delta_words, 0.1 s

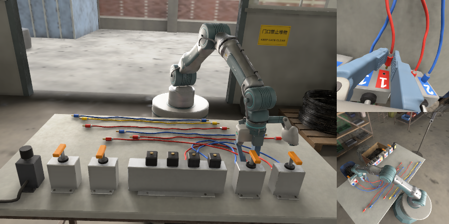R 315 520 749, 6 100 0, 100 -6 1, 13. Base. Camera 1369, 2 40 91, 100 -4 0

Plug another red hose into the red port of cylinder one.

R left 2 near 14 tipaway 0 close 6 B500500500
